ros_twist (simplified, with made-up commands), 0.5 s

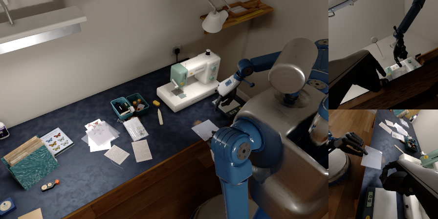R 515 -278 113, -9 -23 -97, 40 88 -24, 0, tips 46 111 134, 41 156 172, 8 57 91, -14 53 84, -31 54 77. L 425 -86 13, 97 -26 -4, -4 0 -100, 0, tips 21 -52 176, 22 -83 178, 9 -61 100, -14 -59 87, -31 -56 80. Camera -285 831 1328, 57 -42 -70, -57 -82 3

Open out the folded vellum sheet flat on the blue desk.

right_twist: {linear: {x: 0.000, y: 0.000, z: 0.000}, angular: {x: 0.00, y: 0.00, z: 0.00}}
right_gripper: {position: 0.000}
right_thumb: {thumb_x: 0.000, thumb_y: 0.000, thumb_z: 0.000}
right_index: {index_x: 0.000, index_y: 0.000, index_z: 0.000}
right_middle: {middle_x: 0.000, middle_y: 0.000, middle_z: 0.000}
right_ring: {ring_x: 0.000, ring_y: 0.000, ring_z: 0.000}
right_little: {little_x: 0.000, little_y: 0.000, little_z: 0.000}
left_twist: {linear: {x: 0.000, y: 0.000, z: 0.000}, angular: {x: 0.00, y: 0.00, z: 0.00}}
left_gripper: {position: 0.010}
left_thumb: {thumb_x: 0.000, thumb_y: 0.001, thumb_z: 0.000}
left_index: {index_x: 0.000, index_y: 0.000, index_z: 0.000}
left_middle: {middle_x: 0.002, middle_y: 0.000, middle_z: 0.003}
left_ring: {ring_x: 0.000, ring_y: 0.002, ring_z: 0.008}
left_little: {little_x: 0.001, little_y: 0.001, little_z: 0.002}
